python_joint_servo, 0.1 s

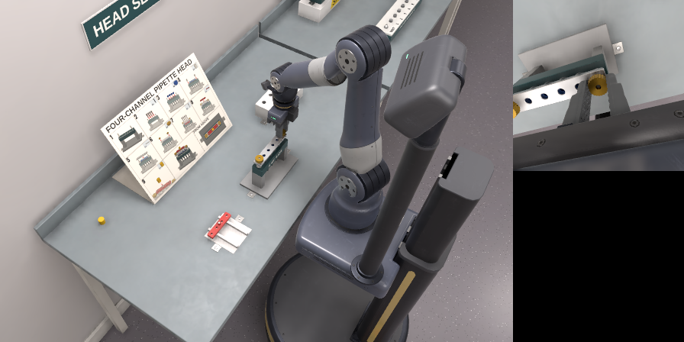R joints 18 19 110 0 51 163, 373 -104 148, 0 0 -100, -1 -100 0, 23. Torso joints 549. Base. Camera -111 793 1262, 33 -51 -79, -84 -55 1
arm.servo_j([0.317, 0.333, 1.928, -0.004, 0.883, 2.840])
arm.gripper.move(0.023)
torso.move(0.549)
base.move(0.000, 0.000, 0.000)

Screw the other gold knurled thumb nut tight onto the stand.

arm.servo_j([0.315, 0.333, 1.929, -0.011, 0.877, 2.863])
arm.gripper.move(0.000)
